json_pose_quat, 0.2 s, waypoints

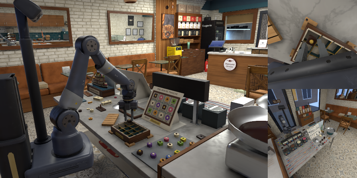R 439 103 69, 0 0 -100, 84 -55 0, 30. Base. Camera 19 -913 561, 40 88 -26, 91 -42 -3
{"arm": {"position": [0.439, 0.103, 0.069], "rotation": [0.000, -0.879, -0.477, 0.001], "gripper": 0.030}, "base": [0.000, 0.000, 0.000]}

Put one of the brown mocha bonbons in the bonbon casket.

{"arm": {"position": [0.439, 0.103, 0.066], "rotation": [0.000, -0.879, -0.476, 0.000], "gripper": 0.029}}
